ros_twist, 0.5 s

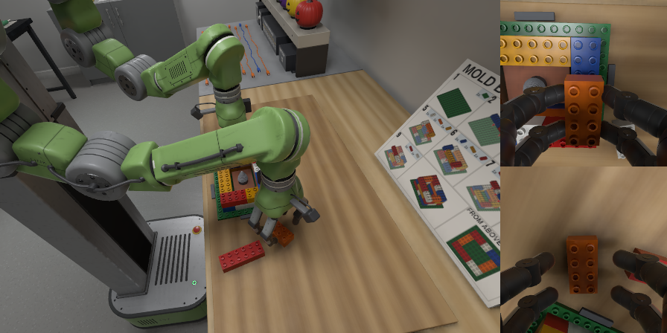R 489 -265 859, 0 0 -100, -82 -58 0, 50, tips 18 -32 146, 18 33 146, -18 33 146, -18 -32 146. L 415 -41 905, 0 0 -100, -6 100 0, 24, tips 19 20 145, 18 -21 145, -18 -21 145, -18 20 145. Base. Camera 439 -561 1356, 1 70 -72, 99 -10 -9

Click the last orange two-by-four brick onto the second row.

right_twist: {linear: {x: 0.000, y: 0.000, z: 0.000}, angular: {x: 0.00, y: 0.00, z: 0.00}}
right_gripper: {position: 0.050}
right_thumb: {thumb_x: 0.000, thumb_y: 0.000, thumb_z: 0.000}
right_index: {index_x: 0.000, index_y: 0.000, index_z: 0.000}
right_middle: {middle_x: 0.000, middle_y: 0.000, middle_z: 0.000}
right_ring: {ring_x: 0.000, ring_y: 0.000, ring_z: 0.000}
left_twist: {linear: {x: 0.001, y: 0.002, z: -0.046}, angular: {x: 0.01, y: 0.02, z: 0.00}}
left_gripper: {position: 0.010}
left_thumb: {thumb_x: 0.000, thumb_y: 0.000, thumb_z: 0.000}
left_index: {index_x: 0.000, index_y: 0.000, index_z: 0.000}
left_middle: {middle_x: 0.000, middle_y: 0.000, middle_z: 0.000}
left_ring: {ring_x: 0.000, ring_y: 0.000, ring_z: 0.000}
cmd_vel: {linear: {x: 0.000, y: 0.000}, angular: {z: 0.000}}
